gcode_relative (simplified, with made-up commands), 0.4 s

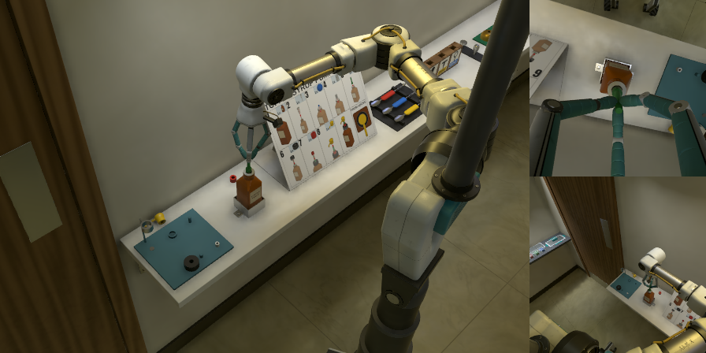R 566 -114 213, 4 5 -100, 41 91 6, 4, tips 0 -7 198, 8 5 199, -8 5 199. Base. Camera -192 815 1410, 41 -55 -73, -79 -61 1

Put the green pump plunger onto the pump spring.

G91 G1 X-0.7 Y0.2 Z-12.5 A0.0 B0.0 C0.0 S13.0
M100 (thumb) 0.0 -1.5 1.1
M100 (middle) 1.4 -0.9 -1.3
